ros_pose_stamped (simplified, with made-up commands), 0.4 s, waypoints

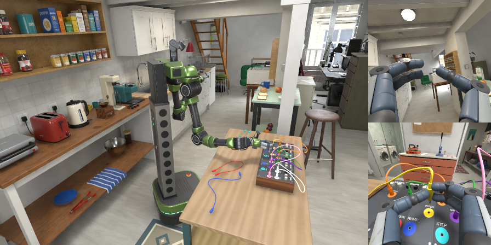R 501 -650 134, 82 -56 -11, -54 -83 14, 2, tips 0 -8 126, 12 11 131, -12 10 131. L 497 473 450, 69 52 51, 69 -69 -22, 21, tips 0 20 130, 12 -18 131, -12 -18 131. Base. Camera -446 -1693 877, 28 88 -39, 95 -32 -5
right_pose: {position: {x: 0.5015, y: -0.6499, z: 0.1337}, orientation: {x: 0.726, y: -0.166, z: 0.623, w: 0.240}}
right_gripper: {position: 0.0019}
right_thumb: {thumb_x: 0.0000, thumb_y: -0.0084, thumb_z: 0.1263}
right_index: {index_x: 0.0115, index_y: 0.0109, index_z: 0.1306}
right_middle: {middle_x: -0.0115, middle_y: 0.0103, middle_z: 0.1309}
left_pose: {position: {x: 0.4972, y: 0.4731, z: 0.4497}, orientation: {x: -0.487, y: -0.096, z: -0.781, w: 0.379}}
left_gripper: {position: 0.0209}
left_thumb: {thumb_x: 0.0000, thumb_y: 0.0197, thumb_z: 0.1295}
left_index: {index_x: 0.0115, index_y: -0.0183, index_z: 0.1307}
left_middle: {middle_x: -0.0115, middle_y: -0.0184, middle_z: 0.1306}
base: {forward: 0.0000, left: 0.0000, turn_left: 0.000}

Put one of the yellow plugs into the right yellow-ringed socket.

right_pose: {position: {x: 0.5017, y: -0.6513, z: 0.1054}, orientation: {x: 0.725, y: -0.169, z: 0.622, w: 0.243}}
right_gripper: {position: 0.0000}
right_thumb: {thumb_x: 0.0000, thumb_y: 0.0047, thumb_z: 0.1172}
right_index: {index_x: 0.0115, index_y: -0.0022, index_z: 0.1226}
right_middle: {middle_x: -0.0115, middle_y: -0.0037, middle_z: 0.1219}
left_pose: {position: {x: 0.4968, y: 0.4736, z: 0.4496}, orientation: {x: -0.486, y: -0.096, z: -0.781, w: 0.379}}
left_gripper: {position: 0.0208}
left_thumb: {thumb_x: 0.0000, thumb_y: 0.0196, thumb_z: 0.1296}
left_index: {index_x: 0.0115, index_y: -0.0182, index_z: 0.1308}
left_middle: {middle_x: -0.0115, middle_y: -0.0189, middle_z: 0.1308}
base: {forward: 0.0001, left: 0.0001, turn_left: 0.000}
